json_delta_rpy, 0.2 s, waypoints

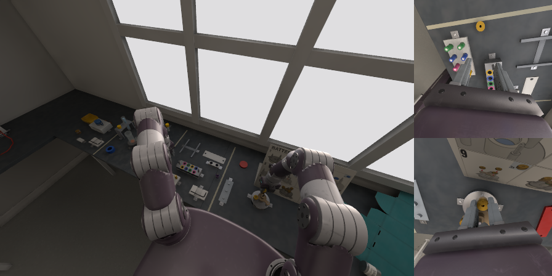R 459 -133 75, -1 -1 -100, 36 -93 0, 24. L 390 483 129, -1 -1 -100, 95 -31 -1, 50. Base. Camera 15 35 916, 60 28 -75, 42 -91 0

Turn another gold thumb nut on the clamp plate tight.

{"right": {"position": {"x": 0.8, "y": 0.0, "z": 0.1}, "rotation": {"roll": 0.0, "pitch": 0.0, "yaw": -0.2}, "grip": 0.31}, "left": {"position": {"x": -0.2, "y": 0.2, "z": -0.1}, "rotation": {"roll": 0.1, "pitch": 0.0, "yaw": -0.6}}, "base": {"forward": 0.1, "left": -0.4, "turn_left": 0.0}}
